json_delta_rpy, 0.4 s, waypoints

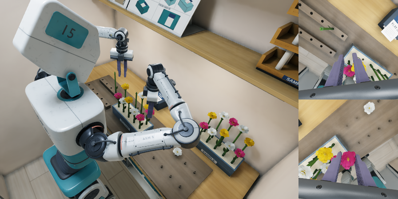R 377 -169 265, 0 0 -100, -74 -67 1, 35. L 457 170 278, 0 -1 -100, 67 -74 1, 24. Base. Camera -104 -582 945, 55 49 -68, 72 -69 9

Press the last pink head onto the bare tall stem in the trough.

{"right": {"position": {"x": 39.2, "y": 92.5, "z": 61.5}, "rotation": {"roll": 0.1, "pitch": -0.1, "yaw": 0.0}, "grip": 0.22}, "left": {"position": {"x": 17.0, "y": 103.6, "z": -22.3}, "rotation": {"roll": 0.4, "pitch": 0.1, "yaw": 0.0}}, "base": {"forward": 0.1, "left": 0.0, "turn_left": 0.0}}
